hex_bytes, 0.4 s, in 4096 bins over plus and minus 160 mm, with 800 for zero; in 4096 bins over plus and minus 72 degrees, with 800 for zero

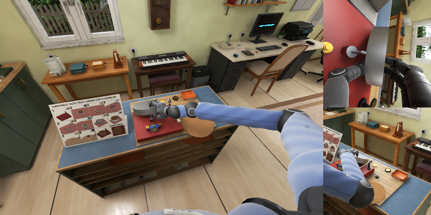R -63 697 656, -53 57 63, -23 -81 54, 35, tips 0 -29 176, 15 29 179, -15 28 180. Base. Head -7 46. Camera 1680, 0 72 69, 100 0 0

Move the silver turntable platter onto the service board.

7AD81491D7BE7F77E7DE5800800800800800800800800800800800800800800
